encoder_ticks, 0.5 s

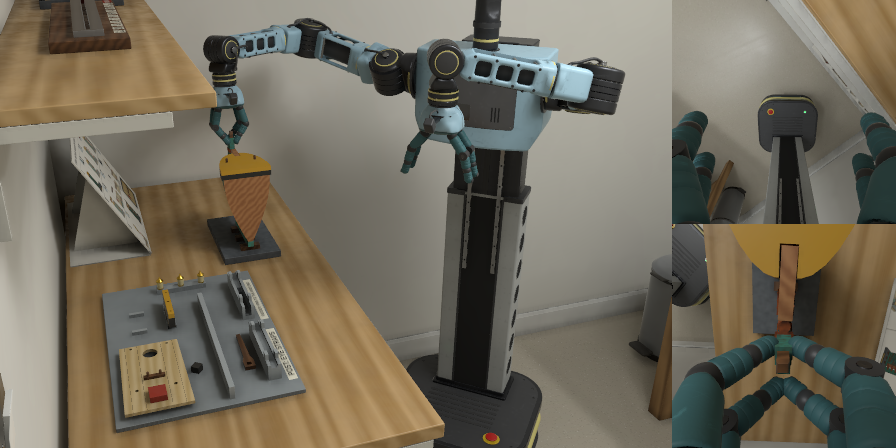R joints 58 112 -56 97 -74 90 -149, 315 -576 252, 5 6 -100, 74 -68 0, 5, tips 19 -11 131, 19 11 131, -19 5 130, -19 -5 130. L joints 104 18 -85 83 -78 101 -23, 474 28 311, 0 0 -100, 0 -100 0, 112, tips 19 66 131, 19 -66 131, -19 -66 131, -19 66 131. Torso joints 761. Base. Camera 1821 440 822, -82 -39 -41, -43 90 -1
2703,3322,1412,3150,1202,3071,356,5,19,-11,131,19,11,131,-19,5,130,-19,-5,130,3232,2252,1086,2995,1165,3199,1788,112,19,66,131,19,-66,131,-19,-66,131,-19,66,131,761,0,0,2048

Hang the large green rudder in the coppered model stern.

2698,3324,1384,3154,1205,3039,347,0,20,8,121,17,-22,109,-19,-23,110,-19,22,111,3232,2252,1086,2995,1165,3199,1789,112,19,66,131,19,-66,131,-19,-66,131,-19,66,131,761,0,0,2048
